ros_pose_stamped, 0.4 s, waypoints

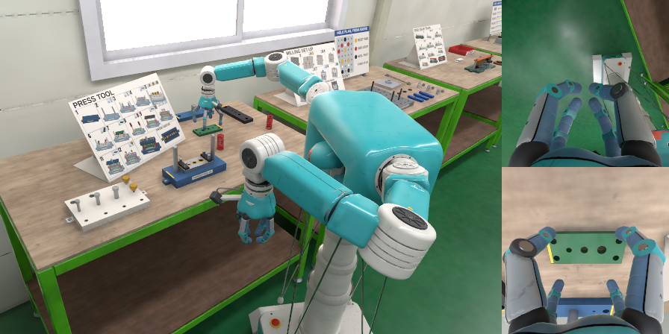R 410 -653 47, 0 0 -100, 95 -31 0, 101, tips 0 -57 123, 58 0 123, 0 57 123, -57 0 123. L 401 291 215, 1 0 -100, 65 -76 1, 19, tips 0 16 123, 16 0 123, 0 -16 123, -16 0 123. Base. Camera 573 925 801, -20 -83 -53, -98 19 7
right_pose: {position: {x: 0.4104, y: -0.6527, z: 0.0475}, orientation: {x: 0.810, y: 0.587, z: -0.001, w: 0.000}}
right_gripper: {position: 0.1011}
right_thumb: {thumb_x: 0.0000, thumb_y: -0.0573, thumb_z: 0.1234}
right_index: {index_x: 0.0576, index_y: 0.0000, index_z: 0.1233}
right_middle: {middle_x: 0.0000, middle_y: 0.0572, middle_z: 0.1231}
right_ring: {ring_x: -0.0572, ring_y: 0.0000, ring_z: 0.1233}
left_pose: {position: {x: 0.4013, y: 0.2910, z: 0.2147}, orientation: {x: 0.937, y: 0.349, z: 0.003, w: 0.002}}
left_gripper: {position: 0.0186}
left_thumb: {thumb_x: 0.0000, thumb_y: 0.0159, thumb_z: 0.1231}
left_index: {index_x: 0.0161, index_y: 0.0000, index_z: 0.1232}
left_middle: {middle_x: 0.0000, middle_y: -0.0161, middle_z: 0.1233}
left_ring: {ring_x: -0.0157, ring_y: 0.0000, ring_z: 0.1229}
base: {forward: 0.0000, left: 0.0000, turn_left: 0.000}

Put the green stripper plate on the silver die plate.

right_pose: {position: {x: 0.4111, y: -0.6505, z: 0.0124}, orientation: {x: 0.807, y: 0.590, z: -0.002, w: 0.000}}
right_gripper: {position: 0.1014}
right_index: {index_x: 0.0580, index_y: 0.0000, index_z: 0.1233}
right_middle: {middle_x: 0.0000, middle_y: 0.0575, middle_z: 0.1230}
right_ring: {ring_x: -0.0573, ring_y: 0.0000, ring_z: 0.1230}
left_pose: {position: {x: 0.4016, y: 0.2910, z: 0.2147}, orientation: {x: 0.937, y: 0.349, z: 0.003, w: 0.002}}
left_gripper: {position: 0.0182}
left_thumb: {thumb_x: 0.0000, thumb_y: 0.0150, thumb_z: 0.1231}
left_index: {index_x: 0.0161, index_y: 0.0000, index_z: 0.1231}
left_ring: {ring_x: -0.0158, ring_y: 0.0000, ring_z: 0.1229}
